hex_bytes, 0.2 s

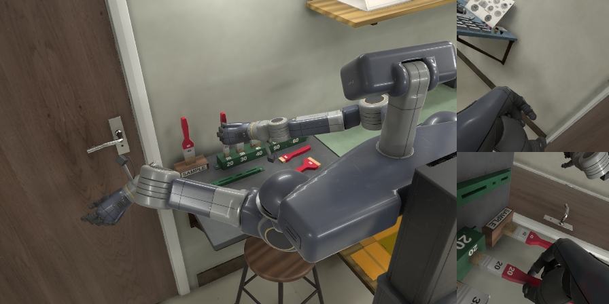R -70 810 1190, -41 34 85, -90 0 -43, 2, tips 15 34 124, 16 56 125, 6 44 72, -10 40 64, -22 39 57. L -488 840 851, -86 44 24, 24 -4 97, 18, tips 15 -24 125, 16 -70 126, 6 -44 74, -10 -40 66, -21 -39 59. Base. Camera 959, -4 60 80, 100 7 0

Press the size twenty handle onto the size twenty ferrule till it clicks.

889800832800800800FFF80783C7D78077CA7D58018027EA8018007E880B80D7F08047FA7F7800800800D15800800800800800800800800800800800800800800800800800800
